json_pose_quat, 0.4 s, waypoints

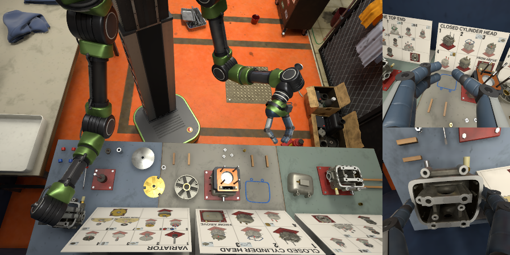R 471 -650 114, 0 1 -100, 53 85 1, 111, tips 0 -64 146, 12 65 147, -12 64 147. L 656 221 307, 85 -33 -41, -37 -93 -1, 18, tips 0 18 146, 12 -17 147, -12 -17 146. Base. Camera 740 -253 1080, -34 23 -91, 48 88 4
{"right": {"position": [0.471, -0.650, 0.114], "rotation": [0.002, -0.277, -0.961, -0.004], "gripper": 0.111, "thumb": [0.000, -0.064, 0.146], "index": [0.012, 0.065, 0.147], "middle": [-0.012, 0.064, 0.147]}, "left": {"position": [0.656, 0.221, 0.307], "rotation": [0.099, 0.825, -0.160, 0.533], "gripper": 0.018, "thumb": [0.000, 0.018, 0.146], "index": [0.012, -0.017, 0.147], "middle": [-0.012, -0.017, 0.146]}, "base": [0.000, 0.000, 0.000]}

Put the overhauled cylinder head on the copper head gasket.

{"right": {"position": [0.471, -0.651, 0.199], "rotation": [0.001, -0.277, -0.961, -0.004], "gripper": 0.097, "thumb": [0.000, -0.030, 0.148], "index": [0.012, 0.037, 0.150], "middle": [-0.012, 0.037, 0.150]}, "left": {"position": [0.656, 0.221, 0.387]}}
